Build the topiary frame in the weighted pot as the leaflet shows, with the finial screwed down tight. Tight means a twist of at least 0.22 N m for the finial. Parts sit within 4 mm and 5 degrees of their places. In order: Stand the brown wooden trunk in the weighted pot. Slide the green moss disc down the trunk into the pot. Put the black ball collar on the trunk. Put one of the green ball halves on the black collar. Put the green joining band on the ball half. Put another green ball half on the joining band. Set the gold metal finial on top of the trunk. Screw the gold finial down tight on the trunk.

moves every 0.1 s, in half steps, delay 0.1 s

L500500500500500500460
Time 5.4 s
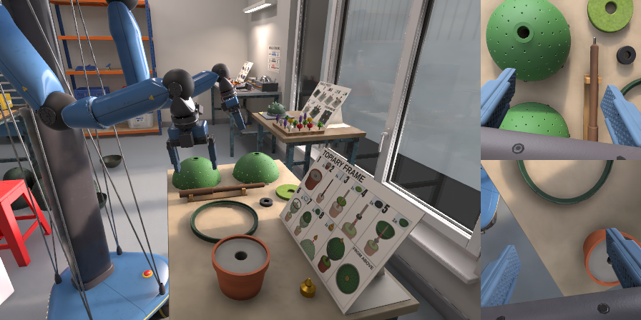C523 R470583425512599511599489495094e386543425 L504584537536593501505500400094e408554521

R496498487503508497500 L500510500499504498460
R493494464508520493500 L500524500501512496460
R488492443513532489500 L497540499501514496466
R481488426517542488500 L497552497500514494500
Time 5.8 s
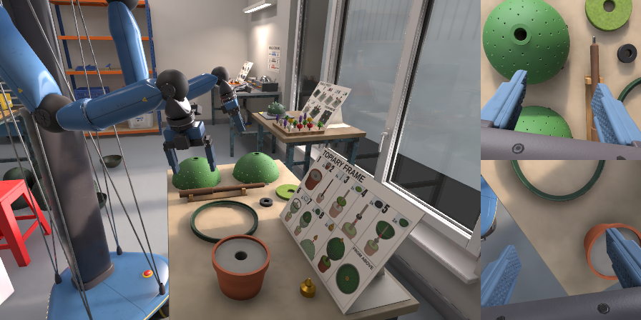C523 R470582420517598514598485484094e383544424 L504588537538592499499500400065e407554521

R478486417521548487500 L496558495497510490500
R478486417522550485500 L496560495495502491500
R479488427519544486500 L498552494493496492500
R481488441515534489500 L498542494494492494500
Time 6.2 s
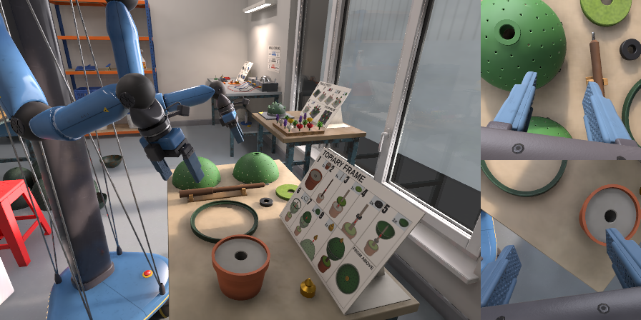C523 R465579402533592520583481448094e374547418 L503601536543590495494497400052e401554520

R489492464511522494500 L499526496
R496498487 L499510498497498499500
R499500498
hold
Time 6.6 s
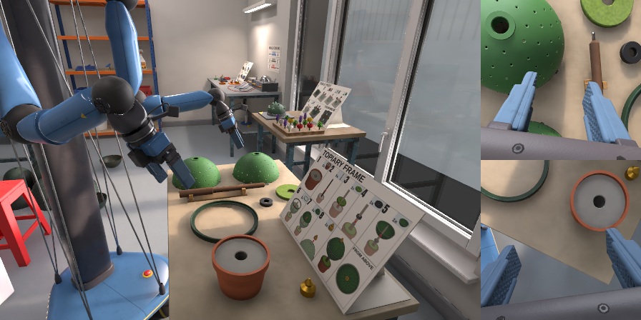C523 R462578396540589521575482436094e370548416 L503605535545589494498494400052e399554519

R500498500499500498500
L498498501 B501496501
R500500500500500500500 B505485505
B510471511
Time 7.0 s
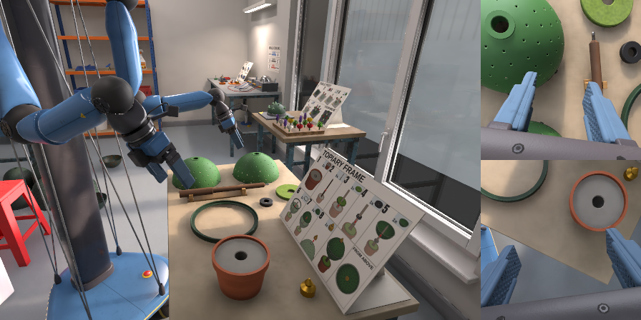C523 R463578395540589521575481436094e369549415 L503605535545589494498494400052e399554518

B514459515
B516451518
R496502489 B518447519
B518448519
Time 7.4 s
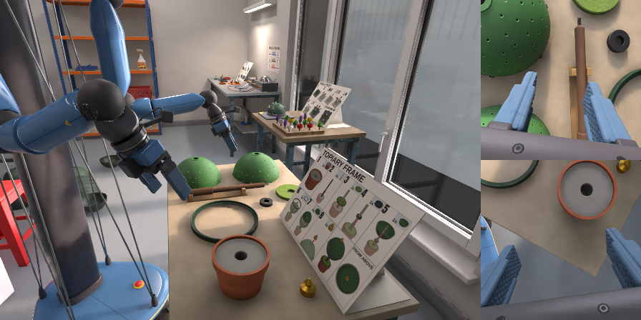C523 R462578381539589523578482440094e368549399 L495605522546589496503494400052e393554503

B516452518
B513461515
B509473510
B504487505
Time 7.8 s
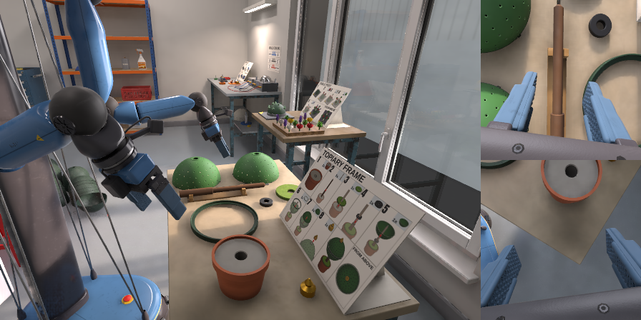C523 R462578365538589525581482444094e368549378 L488605509546589499508495400052e387554484

hold
hold
hold
hold
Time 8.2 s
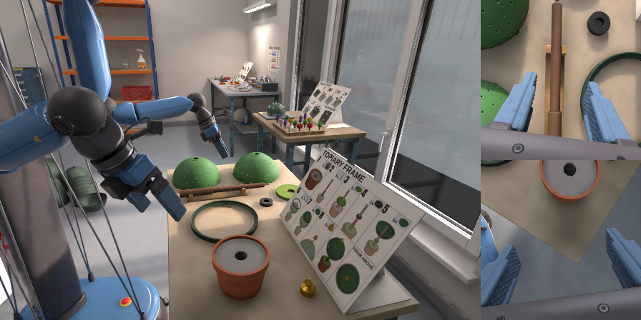C523 R462578365537589525581482444094e368549375 L487605509546589499508494401052e386554481

hold
R493496473507512496500 L500514492499498498500
R489490453515526493500 L500536494496496495500
R485486438522538489500 L498552494494494494500
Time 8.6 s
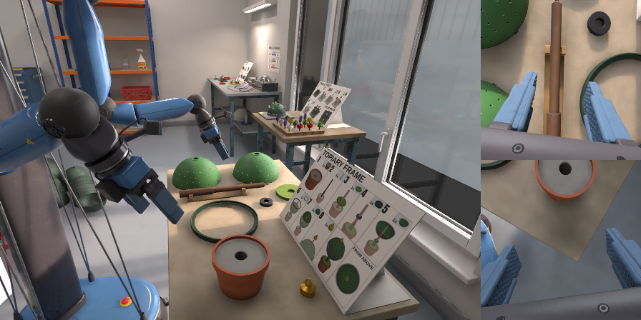C523 R461577361541588526577482438094e366549375 L487608507547588499509494401052e385554481

R481482426526544488500 L498562494493492492500
R479480419529546487500 L498564492493492490500
R479480419529546487500 L497562490493490492500
R480484431526538488500 L497552490494486494500
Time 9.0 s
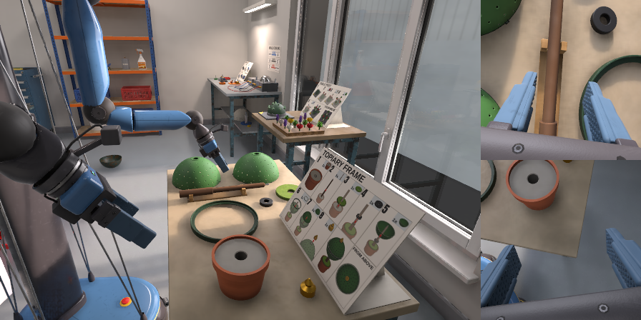C523 R457573345558577526550492414094e360550372 L487622506552585497514487402052e384554480

R485488446520528490500 L498538492494486495500
R491492471511516494500 L498520494495490497500
L499506498
hold
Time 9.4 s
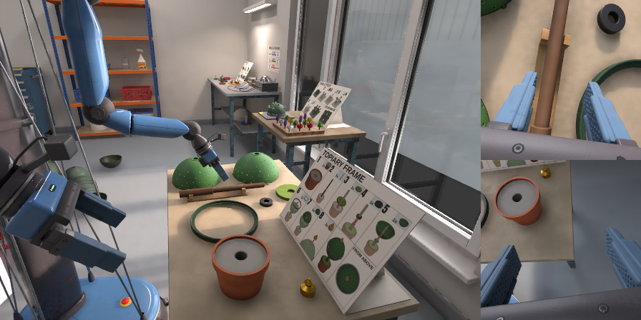C523 R454571335567570524534501406094e356551370 L487629504555583498522483404052e383554480

hold
hold
hold
L507528502
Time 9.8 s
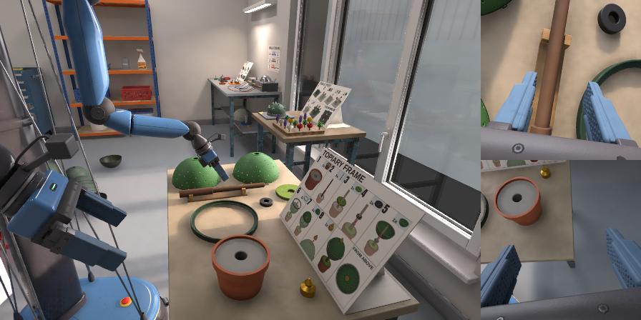C523 R454571335567571524534500406094e356551370 L487629505555584498522483404052e383554480

R500500500 L516556505
L519560507
L514554506
L509544503
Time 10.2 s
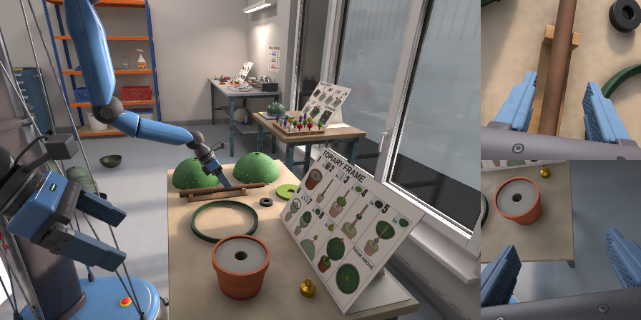C523 R454571335567571524534500406094e356551370 L490640505555584498522483404052e390554482

L504530501
L500514500
hold
hold
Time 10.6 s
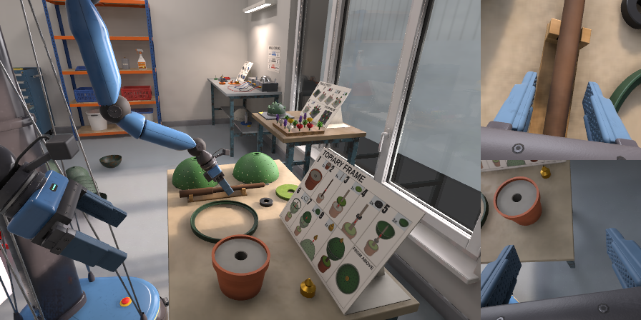C523 R454571335567571524534500406094e356551370 L491646506555583498522483404052e395554484

L500500500500500500460
L500500500500500500460
L500500500500500500460
L500500500500500500460
L500498500500500500468
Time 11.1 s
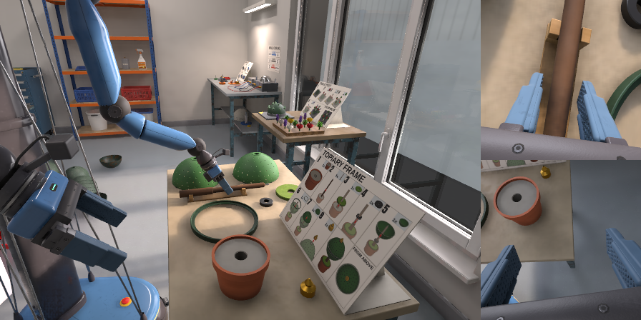C523 R454571335567571524534500406094e356551370 L491646506555584498522483404033e395554484

hold
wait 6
L501500502
hold
hold
